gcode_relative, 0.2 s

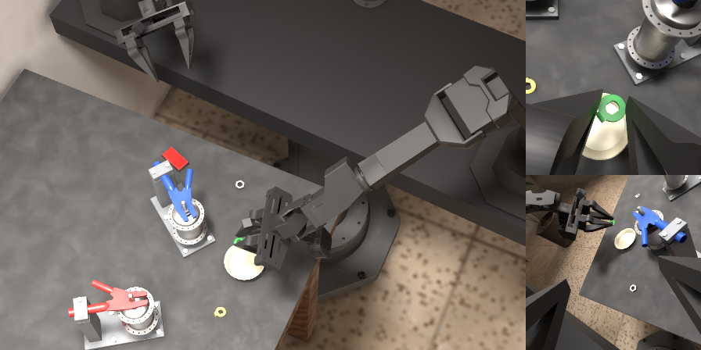R 290 -179 269, 53 68 -51, 57 -73 -37, 66. L 471 60 107, 24 -60 -76, -94 -34 -3, 19. Camera 1007 455 1591, -40 -25 -88, -48 88 -3

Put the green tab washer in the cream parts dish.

T2 G91 G1 X-2.5 Y10.2 Z-31.1 A1.6 B1.2 C1.9 S14.2
